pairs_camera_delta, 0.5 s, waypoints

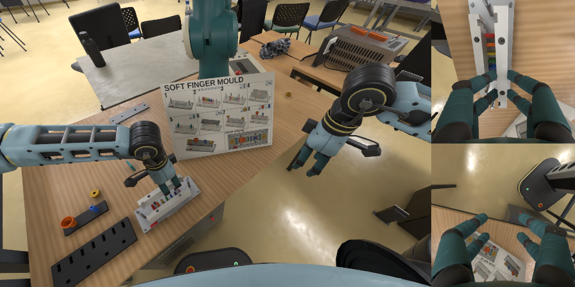R 248 45 448, 0 61 80, -59 64 -49, 48, tips 19 -32 131, 19 32 131, -19 32 131, -19 -32 131. L -154 129 537, 0 61 79, -61 -63 48, 10, tips 19 11 130, 19 -14 131, -19 -14 130, -19 12 130. Base. Camera 591, 0 -61 -79

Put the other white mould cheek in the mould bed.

R: position x=+0 y=+0 z=+0 grip=+1 thumb thumb_x=+0 thumb_y=+1 thumb_z=+0 index index_x=+0 index_y=+0 index_z=+0 middle middle_x=+0 middle_y=+0 middle_z=+0 ring ring_x=+0 ring_y=+0 ring_z=+0 | L: position x=-2 y=+2 z=+4 rotation rx=-0.1 ry=+0.4 rz=+1.4 grip=-10 thumb thumb_x=+0 thumb_y=-18 thumb_z=-9 index index_x=+0 index_y=+30 index_z=-17 middle middle_x=+0 middle_y=+29 middle_z=-16 ring ring_x=+0 ring_y=-28 ring_z=-16
